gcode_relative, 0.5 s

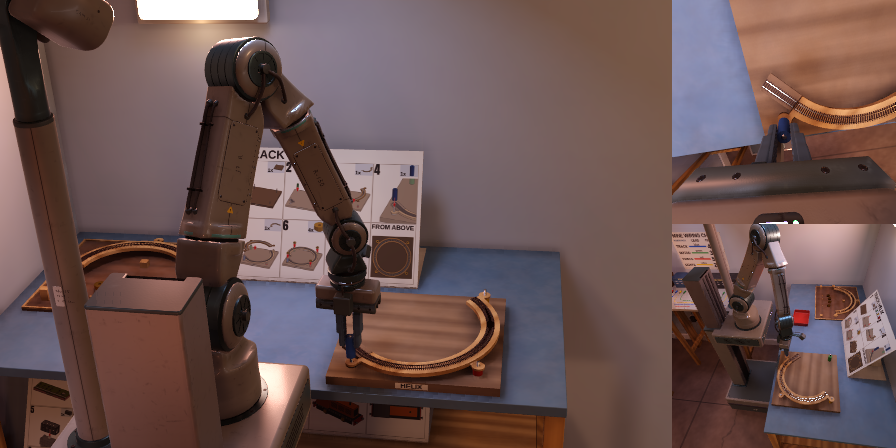R 321 -170 77, -1 0 -100, -8 -100 0, 17. Base. Camera -1141 -486 1039, 88 20 -44, 20 -98 -5

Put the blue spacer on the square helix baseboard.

G91 G1 X-0.3 Y0.0 Z-8.9 A0.0 B0.0 C0.0 S0.1
